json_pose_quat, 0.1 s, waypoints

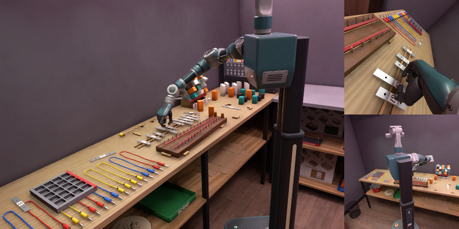R 501 -339 39, 0 1 -100, 65 76 1, 13, tips 18 27 106, 18 67 107, 6 44 74, -10 40 66, -21 39 60. Base. Camera 470 1210 670, 0 -94 -34, -100 3 -6
{"arm": {"position": [0.501, -0.339, 0.039], "rotation": [0.003, -0.346, -0.938, -0.004], "gripper": 0.013, "thumb": [0.018, 0.027, 0.106], "index": [0.018, 0.067, 0.107], "middle": [0.006, 0.044, 0.074], "ring": [-0.010, 0.040, 0.066], "little": [-0.021, 0.039, 0.060]}, "base": [0.000, 0.000, 0.000]}

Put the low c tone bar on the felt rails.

{"arm": {"position": [0.502, -0.340, 0.036], "rotation": [-0.001, -0.346, -0.938, -0.002], "gripper": 0.014, "thumb": [0.017, 0.027, 0.106], "index": [0.017, 0.067, 0.107], "middle": [0.007, 0.044, 0.074], "ring": [-0.010, 0.041, 0.066]}}
